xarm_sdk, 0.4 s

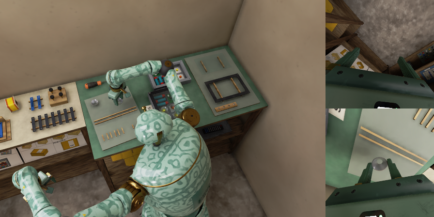R 571 -161 878, 0 0 -100, -13 99 0, 42. L 525 440 880, -1 -1 -100, -1 100 -1, 110. Base. Camera -64 423 2138, 27 -46 -85, -82 -57 5
right.set_servo_cartesian([570.9, -161.3, 877.9, 179.8, -0.1, -172.6])
right.set_gripper_position(327)
left.set_servo_cartesian([525.0, 440.1, 879.7, -179.4, -0.3, -179.6])
left.set_gripper_position(850)
base.move(0.0, 0.0, 0.0)

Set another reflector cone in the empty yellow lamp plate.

right.set_servo_cartesian([568.6, -278.7, 892.0, 179.8, -0.8, -170.9])
right.set_gripper_position(289)
left.set_servo_cartesian([525.2, 439.7, 879.8, -179.4, -0.3, -179.6])
base.move(-0.1, 0.0, 0.0)
